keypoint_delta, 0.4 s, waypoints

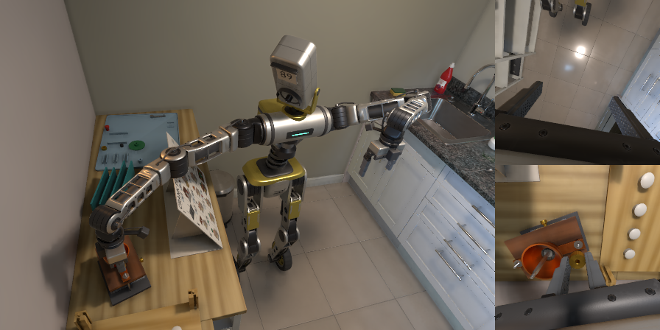R -310 871 514, 0 100 0, 47 0 -88, 25. L 516 703 827, 0 100 0, 93 0 36, 110. Base. Camera 1047, 5 66 75, 100 -8 0

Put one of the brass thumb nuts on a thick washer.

R498512496499500494501500506 B500500500
